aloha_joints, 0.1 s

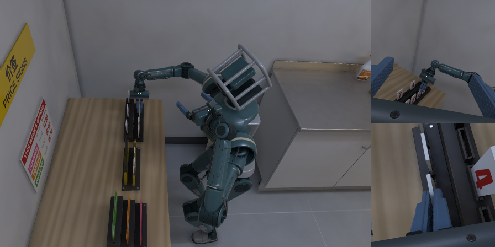R joints 49 61 -48 90 -78 83 -69, 472 -290 81, 1 55 -84, 100 -1 0, 4. L joints 86 61 -11 136 -72 62 35, 262 119 545, 49 -87 -8, -87 -49 1, 110. Torso joints 376. Base. Camera 456 973 1314, -15 -68 -72, -99 10 11
[1.501, 1.071, -0.200, 2.376, -1.252, 1.087, 0.608, 1.00, 0.860, 1.062, -0.830, 1.563, -1.357, 1.443, -1.212, 0.03, 0.376, 0.000, 0.000, 0.000]

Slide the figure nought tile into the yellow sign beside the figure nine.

[1.499, 1.072, -0.198, 2.376, -1.251, 1.087, 0.608, 1.00, 0.880, 1.067, -0.822, 1.574, -1.349, 1.464, -1.194, 0.00, 0.376, 0.000, 0.000, 0.000]
